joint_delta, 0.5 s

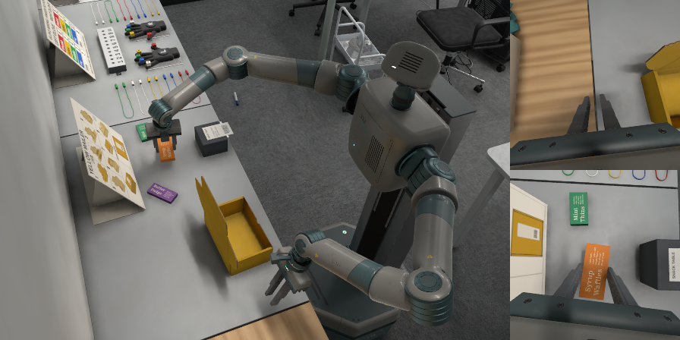R joints 88 43 -102 65 -99 84 -59, 719 -481 72, -3 -26 -97, -99 12 0, 57. L joints 109 53 -124 126 65 -64 84, 581 286 119, 38 2 -93, 6 -100 0, 24. Torso joints 717. Base. Camera 916 844 1427, -27 -60 -75, -93 37 4

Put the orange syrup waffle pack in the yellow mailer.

R502500501500501504499498 L500503499499499500497500 B500500500
